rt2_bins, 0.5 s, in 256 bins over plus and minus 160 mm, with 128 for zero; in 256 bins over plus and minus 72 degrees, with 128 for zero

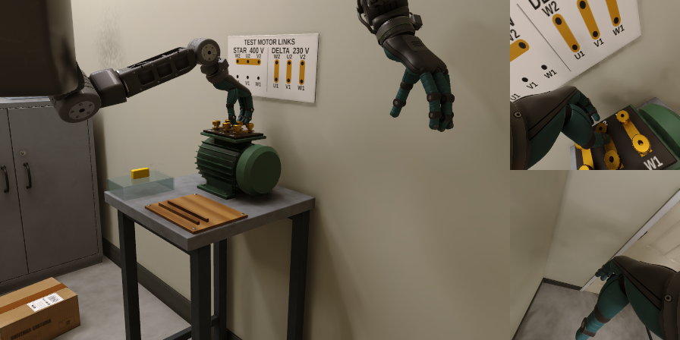R 629 -67 277, 3 3 -100, -7 -100 -3, 96, tips 15 -12 123, 21 106 124, 4 106 125, -13 107 122. L 568 517 188, 2 -8 -100, -97 -25 0, 29, tips 23 -21 126, 21 -65 125, 4 -65 125, -12 -66 122. Base. Camera 31 -580 370, 46 85 -26, 88 -47 2

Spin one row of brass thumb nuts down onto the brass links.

0 128 128 128 128 128 128 0 128 128 128 128 128 128 128 128 128 128 128 128 103 155 128 128 128 128 203 126 127 128 128 128 128 128 128 128 128 128 128 128 128 128
